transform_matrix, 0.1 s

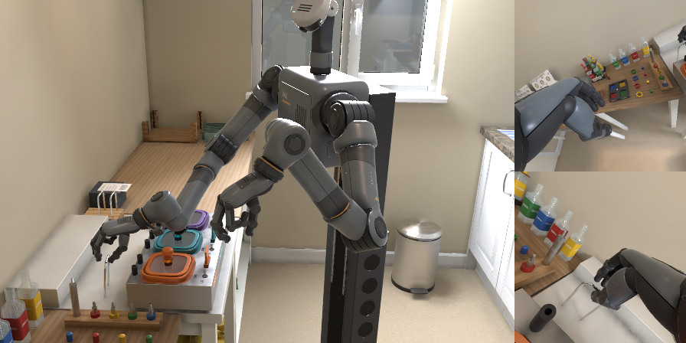R 695 -21 977, 39 -6 -92, 91 -14 39, 17, tips 17 30 123, 25 64 125, 6 64 125, -13 40 67. L 455 436 1240, 0 -1 -100, -100 -1 0, 36, tips 17 -20 124, 26 -73 124, 6 -73 124, -13 -40 67. Base. Camera 778 1390 1767, -33 -87 -36, -93 36 1
right matrix: 0.148 0.910 0.388 0.695 0.989 -0.136 -0.059 -0.021 0.000 0.392 -0.920 0.977; gripper: 0.017; thumb: 0.017 0.030 0.123; index: 0.025 0.064 0.125; middle: 0.006 0.064 0.125; ring: -0.013 0.040 0.067
left matrix: 0.006 -1.000 0.000 0.455 -1.000 -0.006 -0.007 0.436 0.007 0.000 -1.000 1.240; gripper: 0.036; thumb: 0.017 -0.020 0.124; index: 0.026 -0.073 0.124; middle: 0.006 -0.073 0.124; ring: -0.013 -0.040 0.067
base: 0.000 0.000 0.000

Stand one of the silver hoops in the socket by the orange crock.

right matrix: 0.149 0.910 0.387 0.695 0.989 -0.137 -0.060 -0.021 -0.001 0.392 -0.920 0.977; gripper: 0.016; thumb: 0.017 0.032 0.123; index: 0.025 0.061 0.125; middle: 0.006 0.061 0.125
left matrix: 0.006 -1.000 -0.001 0.455 -1.000 -0.006 -0.007 0.436 0.007 0.001 -1.000 1.240; gripper: 0.037; thumb: 0.016 -0.021 0.124; middle: 0.006 -0.074 0.124
